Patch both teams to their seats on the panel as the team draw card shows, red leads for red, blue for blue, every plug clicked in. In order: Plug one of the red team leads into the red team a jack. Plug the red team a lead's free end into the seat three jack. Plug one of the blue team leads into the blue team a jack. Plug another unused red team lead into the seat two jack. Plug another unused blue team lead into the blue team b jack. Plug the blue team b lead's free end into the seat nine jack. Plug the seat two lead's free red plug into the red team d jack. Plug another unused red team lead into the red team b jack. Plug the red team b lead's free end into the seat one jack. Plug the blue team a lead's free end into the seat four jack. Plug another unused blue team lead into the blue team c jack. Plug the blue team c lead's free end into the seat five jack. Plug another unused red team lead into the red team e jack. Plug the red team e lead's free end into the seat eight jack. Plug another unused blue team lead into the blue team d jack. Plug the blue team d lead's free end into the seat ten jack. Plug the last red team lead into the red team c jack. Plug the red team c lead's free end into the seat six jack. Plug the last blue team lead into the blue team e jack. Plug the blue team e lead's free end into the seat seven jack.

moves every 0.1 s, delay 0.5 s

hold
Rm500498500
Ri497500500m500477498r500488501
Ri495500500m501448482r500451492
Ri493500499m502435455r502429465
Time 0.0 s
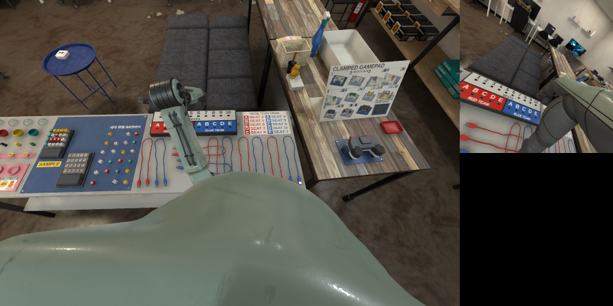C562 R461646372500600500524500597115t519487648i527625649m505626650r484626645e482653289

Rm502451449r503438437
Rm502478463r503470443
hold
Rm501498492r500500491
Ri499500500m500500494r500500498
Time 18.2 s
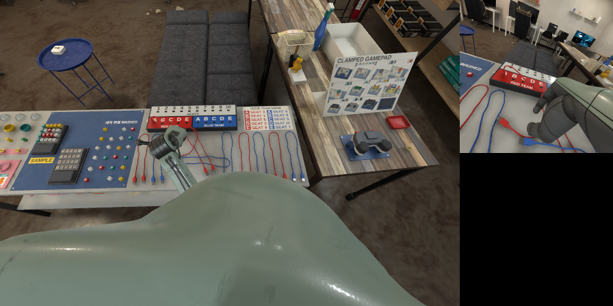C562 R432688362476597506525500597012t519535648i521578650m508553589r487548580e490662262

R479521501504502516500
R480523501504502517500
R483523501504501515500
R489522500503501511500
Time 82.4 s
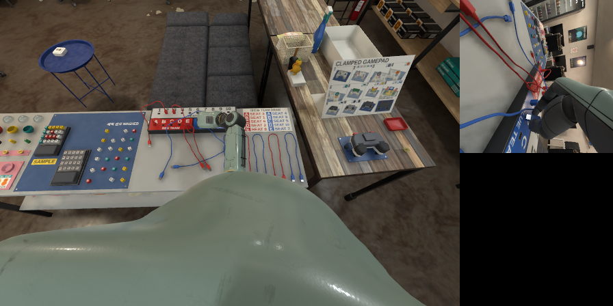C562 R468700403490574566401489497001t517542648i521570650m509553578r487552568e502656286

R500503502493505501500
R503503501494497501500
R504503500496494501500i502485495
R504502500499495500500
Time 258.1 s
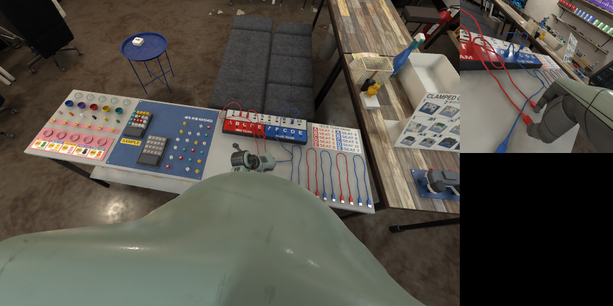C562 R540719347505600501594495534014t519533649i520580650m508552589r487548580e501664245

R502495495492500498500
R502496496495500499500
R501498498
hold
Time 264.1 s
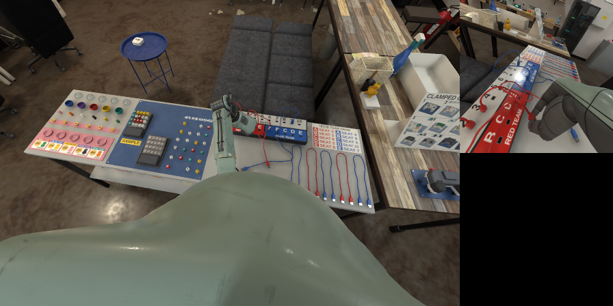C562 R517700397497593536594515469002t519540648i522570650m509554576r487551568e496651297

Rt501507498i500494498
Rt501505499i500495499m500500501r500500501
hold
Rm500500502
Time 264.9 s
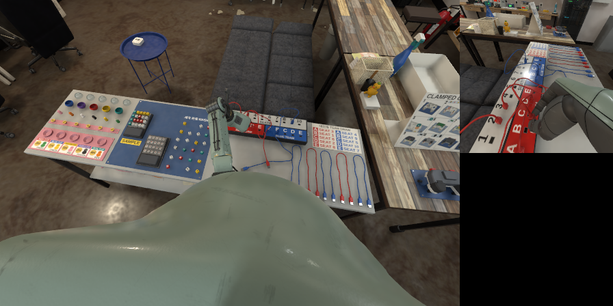C562 R513703404497587548592522467002t519541648i521570650m509554576r487551567e495650298

R496515510t501506498
R497514507t501509498i501492498m500500499
R498511503t502510498i502490497r500500499
R500508501t501508498i501491497
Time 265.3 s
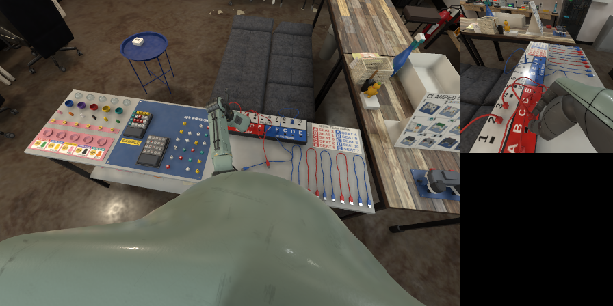C562 R512705406496588548591523466002t519540648i521570650m509554577r487551569e495648301

R500505501t501506499i501493498
R502502502
R503501502m500500501r500500501
R504501502501500499500
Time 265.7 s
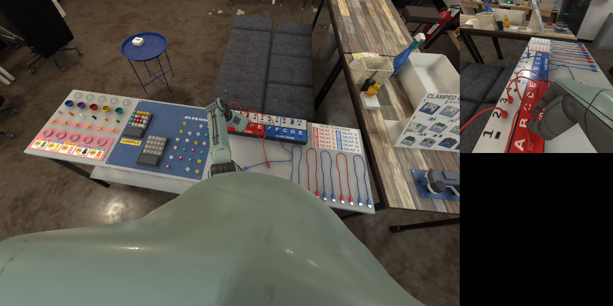C562 R511711410496587548591523465002t519541648i521570650m509554577r487551569e494646304

R502501502503500496500
R498502499505501490500
R495503497507502486500
R493503496510504485500t501509498i501492498
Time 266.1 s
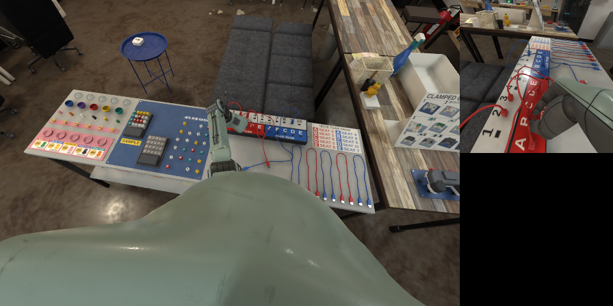C562 R511713410496587548591523465002t519540649i521569650m509554577r487551568e494645306

R493504494512505487500t501510497i501490497m500500499
R494506493512504491500t501511497i502489497r500500499
R497508493510500495500t501512496i502487496
R499508493508493499500t501513496i503486495m500500499
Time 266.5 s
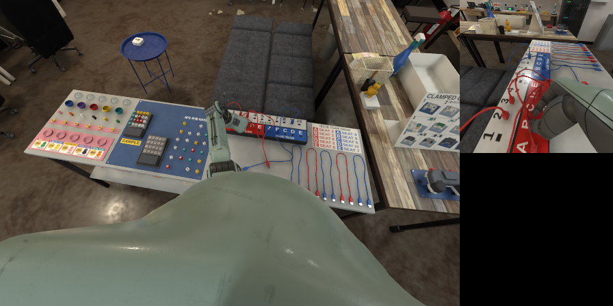C562 R512714411505585553593516465002t519540649i521569650m509554578r487551569e491646304

R500508494505487501500t500514495i502484494
R502505497500485501500t500514496
R502504499495487501500i502485495
R499503501494495502500
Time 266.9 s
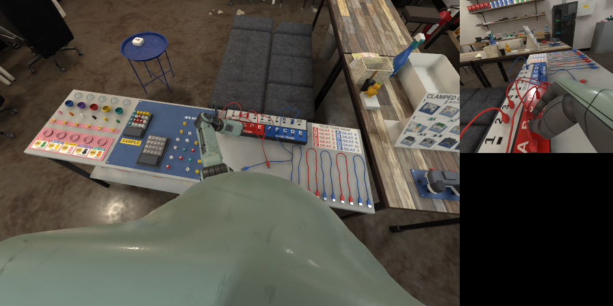C562 R510714410521573565592507462002t520541649i521570651m509554577r487551569e488647302

R497502501495502501500
R495502501497504500500
R495502501498504500500
R497502501499503501500
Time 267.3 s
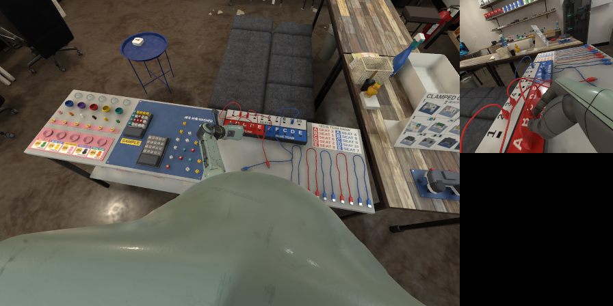C562 R510715408511568572597508478001t521541649i521569650m509554576r487551568e491654290

hold
R497502500
hold
hold
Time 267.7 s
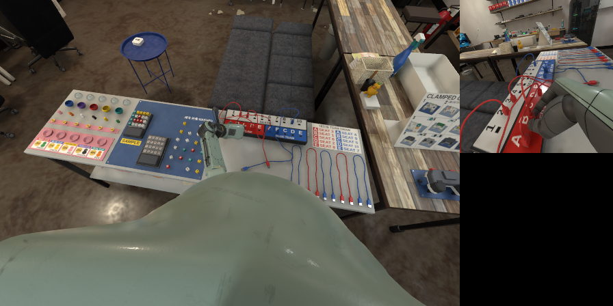C562 R509716408509573568597508478001t520542649i522570651m509554576r487551568e491653291

R498502501
R499502501t503522492i504476490m500500501
R501503500500499500500t505535484i506463481r500500501
R502504499t507542479i508457475
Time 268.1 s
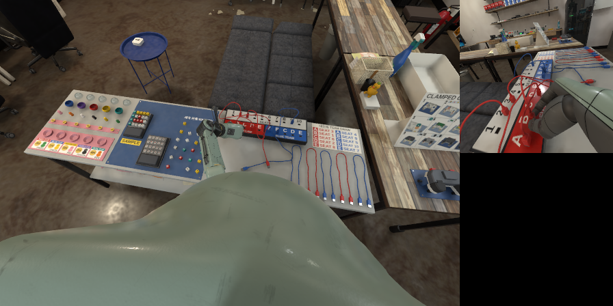C562 R508716408511573567597509475001t519542649i522570651m509554576r487551568e490652293

R502506499499500499500r499500500
R501508500t506542479m500500499r500500499
R500510499499500498500
R499511499499500498500
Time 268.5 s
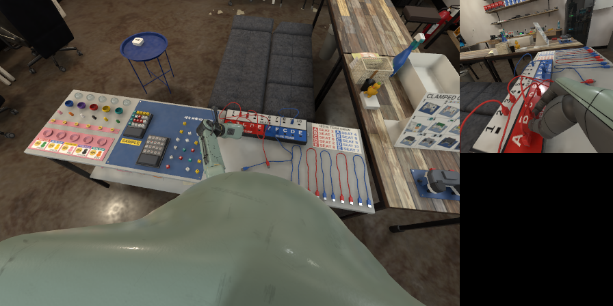C562 R509716408511573567597508475001t519542649i523570651m509554576r487551568e490652293

R499513499498500498500
R499515499498500498500
R499517499498500498500
R500518498
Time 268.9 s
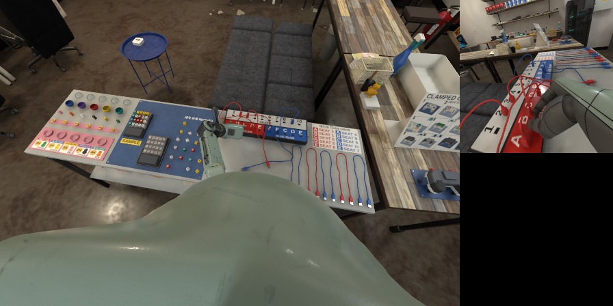C562 R509717408511573567597507476000t520543648i522569650m509554577r486551568e490652294

R500518498497500500500
hold
hold
R500513499
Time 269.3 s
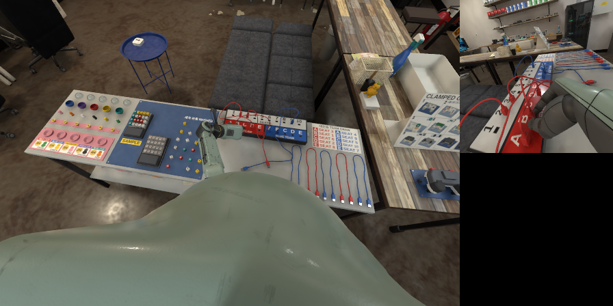C562 R509718409514572568597504476000t520543648i522569650m509554576r487551568e489651296

R500509500
R499504500
R499500500
R499498500
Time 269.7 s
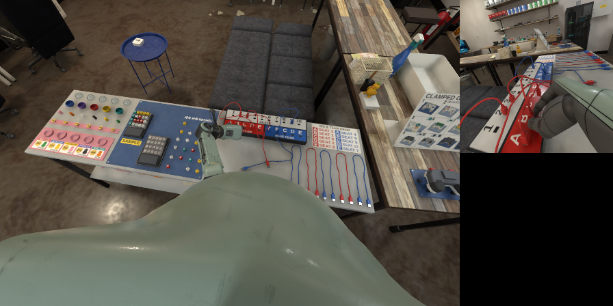C562 R509718409515572568597502476000t521543648i522569650m509554576r487551568e489651297

R499497500
hold
hold
R499498499
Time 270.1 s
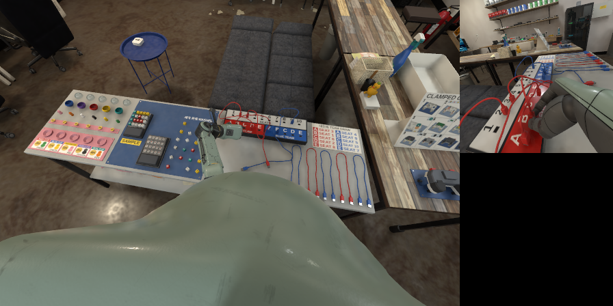C562 R509717408515573566597502476000t520543648i522570650m509554576r487551568e489651295

R500498499
hold
hold
hold
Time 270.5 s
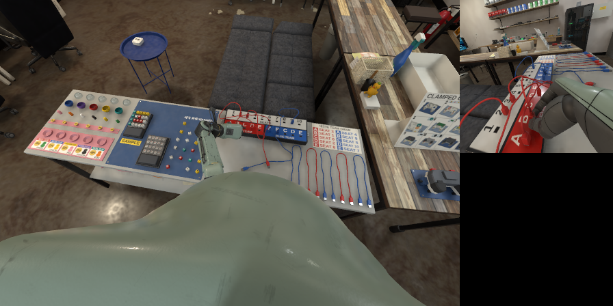C562 R509717408515574566597502475000t519543648i522569650m509554576r487551568e489651295

R499497499
R499496499t507542479i509457476
hold
hold
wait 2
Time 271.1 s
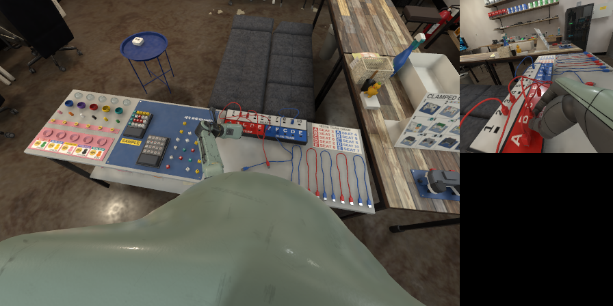C562 R509717408515574566597502475000t519543648i522569650m509554576r487551568e489651295

hold
R500496499
hold
R500496499
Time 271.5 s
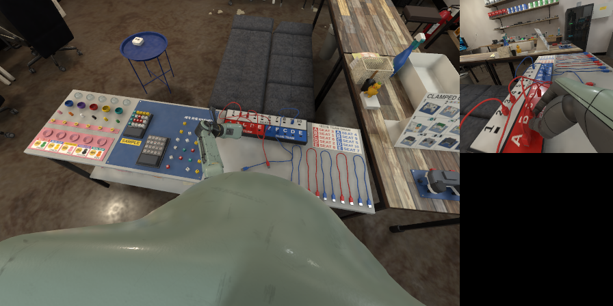C562 R509716408515574566597502475000t519544648i521570650m509554576r487551568e489651295

hold
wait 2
Rt508539481i509459478
Rt507533485i507465483m500501498r500501499
Rt506526490i505472488m500501497r500501498
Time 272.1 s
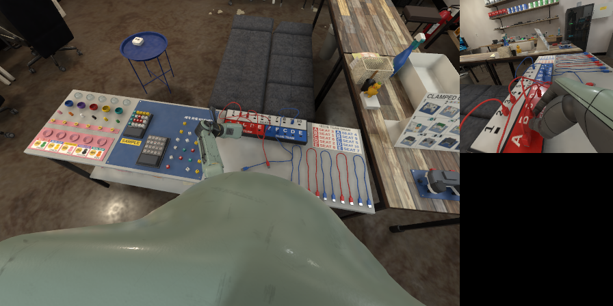C562 R509716408515574566597502476000t519544648i521570650m509554576r487551568e489651294

Rt505520493i504478492m500501498
hold
Rm500499501r500500501
R500502500
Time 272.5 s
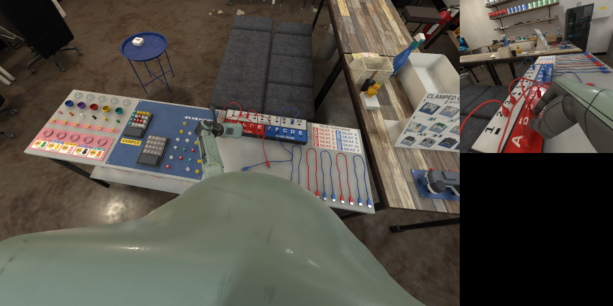C562 R509715408515574566597502476000t519544648i521570650m509554576r487551568e489651295

R501504500
R501505500
R500507500t504524491i504473489m499500501
R500509500t504528489i505469486
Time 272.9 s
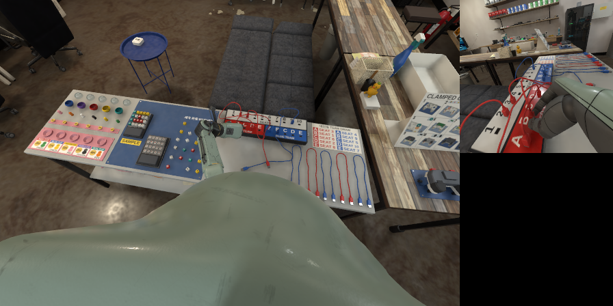C562 R509715408515574566597502476001t520543648i522570651m509555574r486552566e489651294

R501511500t504532486i507465483
R501511500t504536483i508462480
R500512499t505540480i509459477
R500513499t505542479i509457476
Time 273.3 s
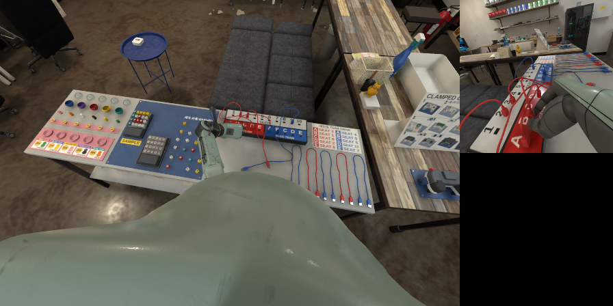C562 R509716408515574566597502475000t521543648i522570651m509554574r486552567e489651295

R500514499t504541479i509457475
R500515500
hold
hold
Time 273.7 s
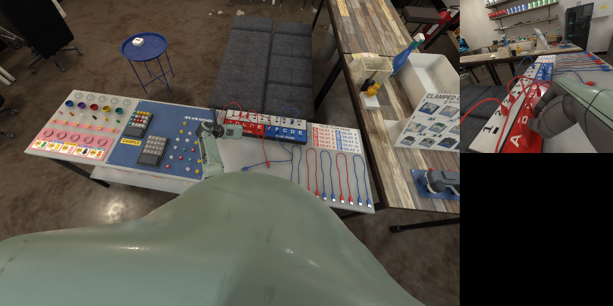C562 R509717408515573567597502476000t522543648i521570651m508554575r486552567e489651296

R500511500t502532486i506466484
R500508500t501511496i502488496
R500504500t500499500i500501500
R500502500498499500500
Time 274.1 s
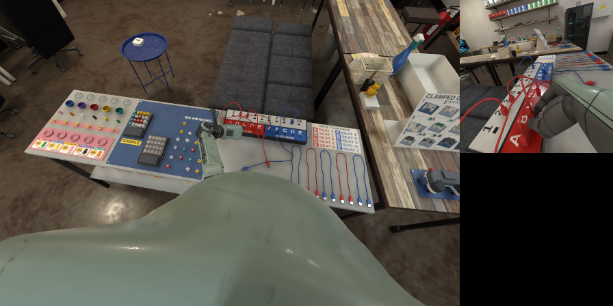C562 R509718409516572567597502476000t522544648i522570651m508554575r486552567e489651297

R501500501499498500500t500499500
R502499502499497500500i499500500
R502493502499497499500t500498500i499502500
R502486503500497499500t499495500i499505499m500498503r500498504
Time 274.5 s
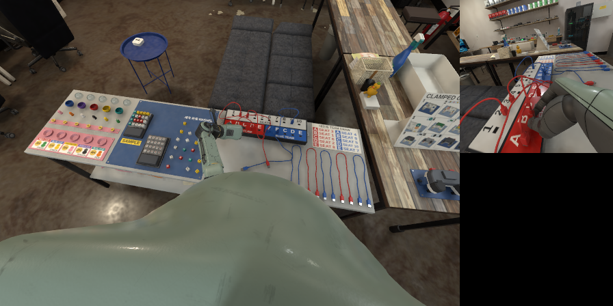C562 R509717408516573567597502476000t522544648i522570651m508554575r486552567e489651296

R502484503500498500500t498495500m500499505r500498506
R501485501500499500500t498497500i499502499m500499510r500499507
R500491500r500499507
Rt499501500m500500504r500499506
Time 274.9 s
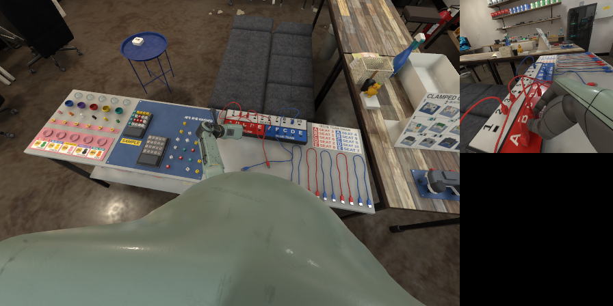C562 R509717408514574566598501479003t522541648i522572651m508554575r486552567e490652294

Ri500499500m500500503r500498505
Rm500500503
Rm500500505
Rt500504500i501496500r500500501
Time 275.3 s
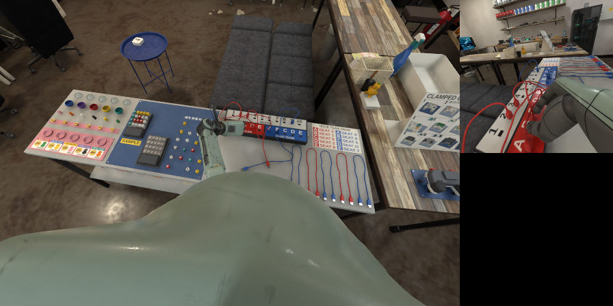C562 R510711409512574566598500481009t520536648i521577650m508552580r487550572e491653292

hold
Ri500496500
Rt500503500i500496500
Rt500503500i500496500
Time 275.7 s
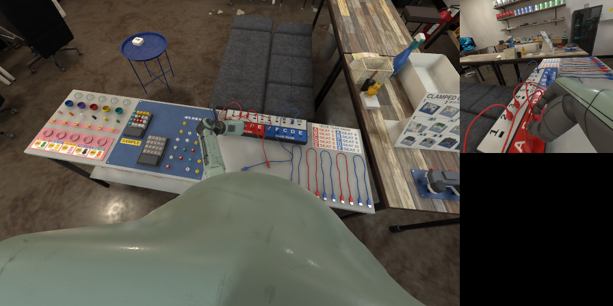C562 R510710409512574566598500481008t520537648i521576650m508552586r487549579e491653292

hold
Rt500503499i501496499m500500499
Rt501517494i503482493m500500497r500500497
Rt503529488i506470486m500499496r500500496
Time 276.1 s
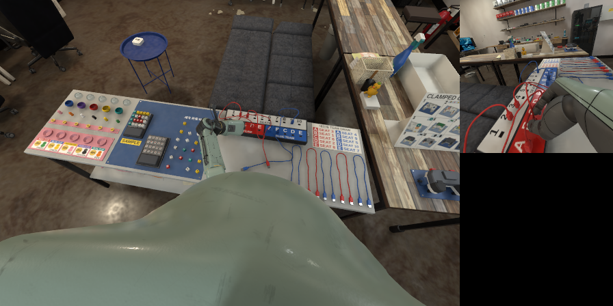C562 R510710409512574566598500481003t520541648i522573650m508552590r487549580e491653292

Rt504536483i507465481m500500496
Rm500500496r500500497
Rt504532484i507468483m500500496r500500497
Rt504528487i505473486m500500496r500500497
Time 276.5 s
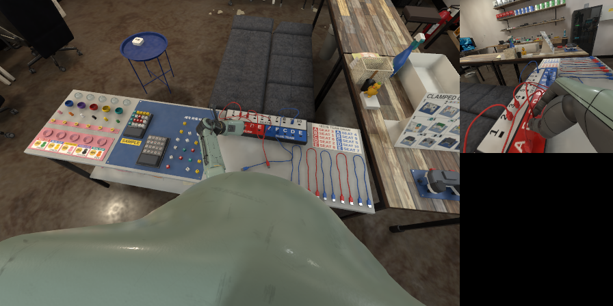C562 R510710409512574566598500481000t520544648i522569650m508552590r487549580e491653292

Rt503522491i504478491m500500496r500500497
R500503500t502517493i503483493m500500496r500501497
R500506499t502513496i502487496m500500496r500501497
R500508499t501509497i501492497m500501497
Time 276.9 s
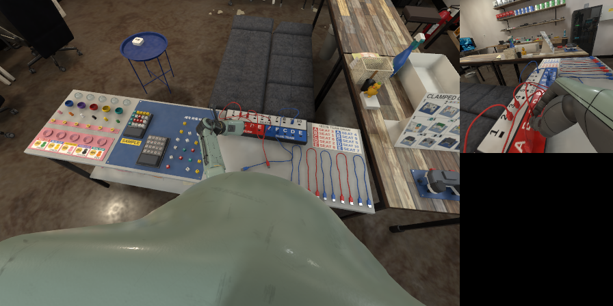C562 R510710409512574566598500481000t519547647i523564649m508552585r487549576e491653292

R499511499t501505499i501497499m500501499r500501499
R499514499m500501502r500501500
R500516498m500500502
R500514499t499508498i500493498m500500501
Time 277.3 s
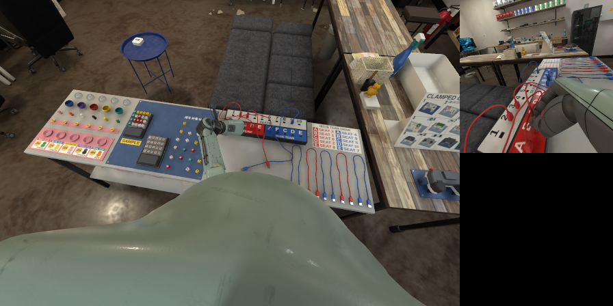C562 R510710409512574566598500481000t519546648i522564649m508552580r487549572e491653292

R501514499t498508498
R501514499t497507498i500493498
Rt498506498i501494498m500500501r500500501
Rt498507498i501493498
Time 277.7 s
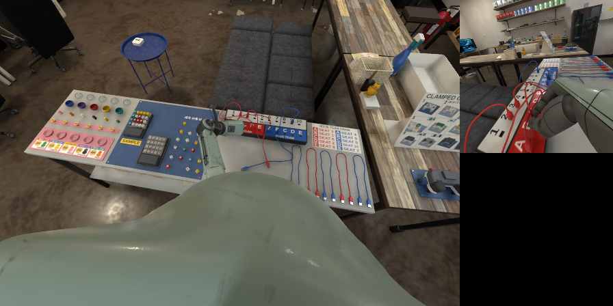C562 R510712409512574567598500481000t521544648i523566650m508553578r487550570e491653293

Ri501491498m500500499r499500500
Rt498506498i501493498r500500499
Rt498507498
R500508500t497503499i500497499m500500502r500499501
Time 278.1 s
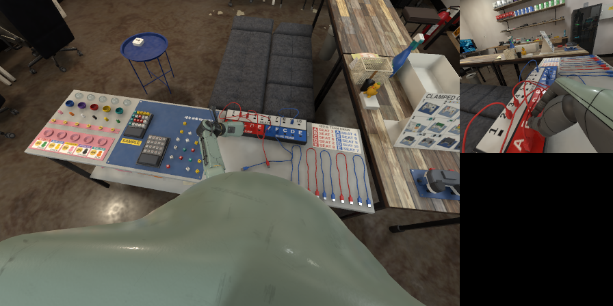C562 R510712410512573567598500481000t523545648i522567650m508553579r487551570e491653293

R500505500t497496500i499505500m500498505r500499506
R500503501t497491500i498510500m500497507r500497508
R500500500t497490501i498511500m500500508r500499508
R500497500t498491500i499510500m500501506
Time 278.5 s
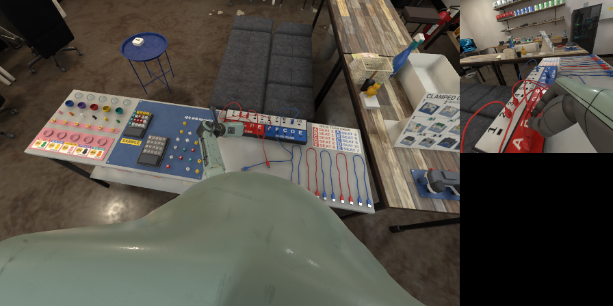C562 R510713409513573567598500481000t522545648i522566650m508553579r486551571e491653293

R500494499t499497500i499504500
R500490497
R499486494t500501500i500499500
R498479489
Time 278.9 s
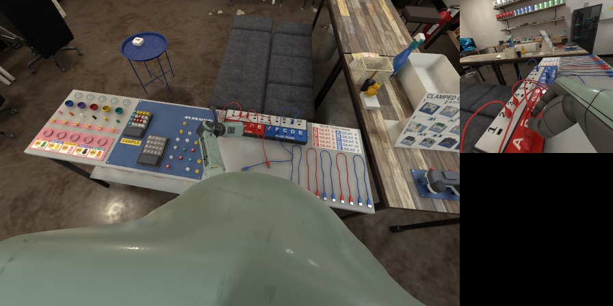C562 R510713408512574566598500481000t521541648i522570650m508551583r486549575e491653292

R497473484
R497466480
R498462476498499500500
R508465472492498500500
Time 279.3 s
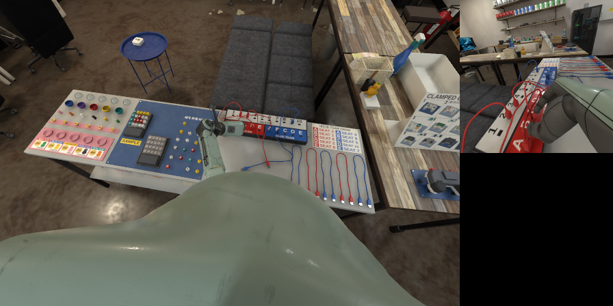C562 R510711408512574566598500481012t519534649i520578650m508552589r486549580e491653291

R519471469486496500500
R529485469481495500500
R534498470478494499500
R534506472477493499500
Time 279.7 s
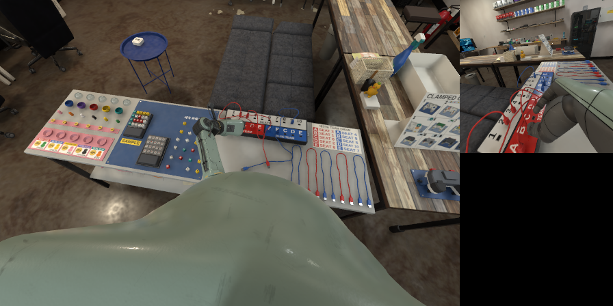C562 R508696400512575566598500482011t519535649i521578650m508552589r486549580e492658280

R532509474476494500500
R530511476476494500500
R529512477476494499500
R529513476477494499500
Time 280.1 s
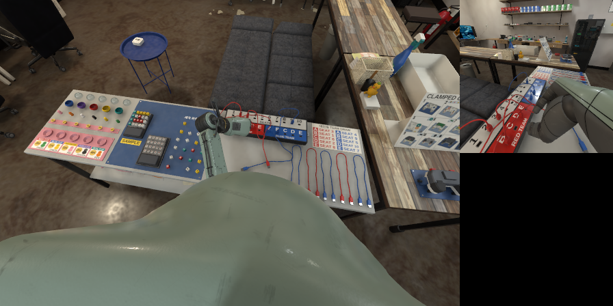C562 R515687387508586551599498487011t519535649i521578650m508552589r486549580e496660276

R529514476477494499500
R529517476478494499500
R528518476479494500500
R525518478483495500500
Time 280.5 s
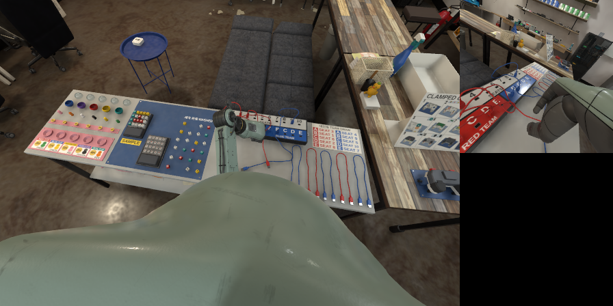C562 R529691374504598518600496499011t519535649i521578650m508552589r486549580e500660276

R521518482487496499500
R516516485491498499500
R512512489495499500500
R506507494
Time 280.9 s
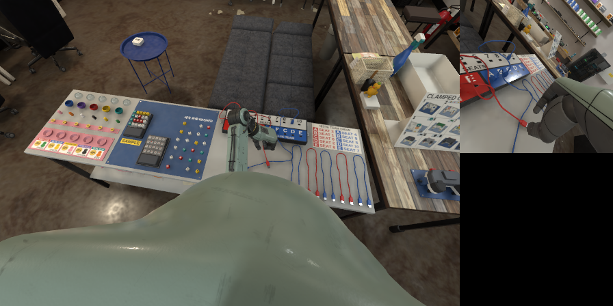C562 R542698361505599483599497510011t519535649i521578650m508552589r486549580e503659279

R502502498
hold
hold
hold
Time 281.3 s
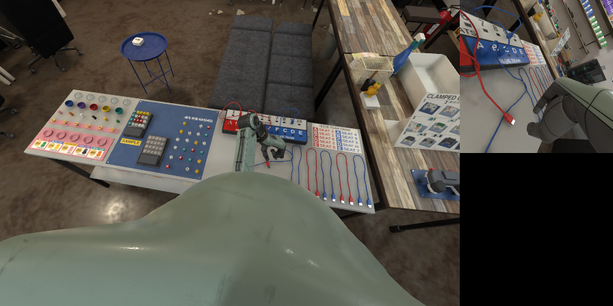C562 R552706351506592462599500517011t519535649i521578650m508552589r486549580e506659279

R498510505497500498500
R496521510494501496500
R495524512493501496500
R495524512493501496500
R496523509494501496500
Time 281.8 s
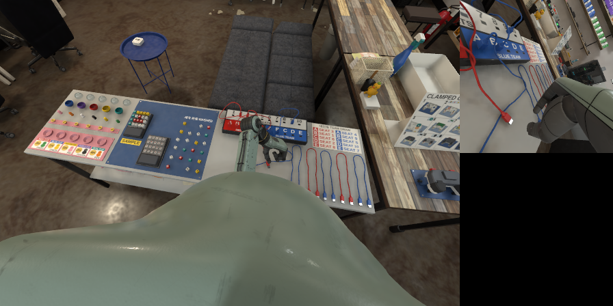C562 R553707350506592461599501517011t519535649i521578650m508552589r486549580e506659278

R497521506496500497500
R499518503498500499500
R500514502499500500500
R500508501
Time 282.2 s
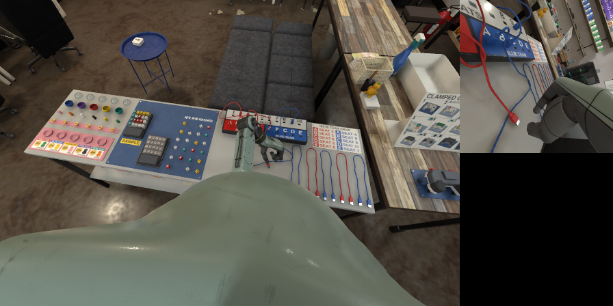C562 R552716353510588453599497516011t519535649i521578650m508552589r486549580e506655288

R500503500
hold
hold
Rt501502500i500498500
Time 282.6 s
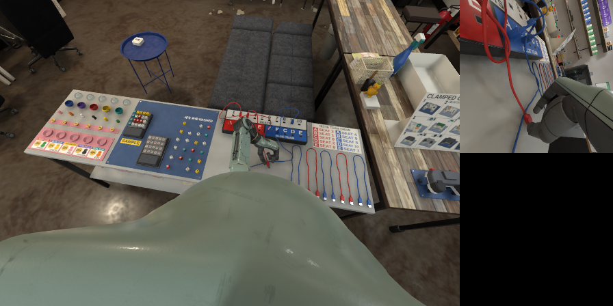C562 R551724355513584447599494515011t519535649i521578650m508552589r486549580e506652295

Rt501505500i501495500
hold
Rt501505500i501495500
Rt500505500i500495500
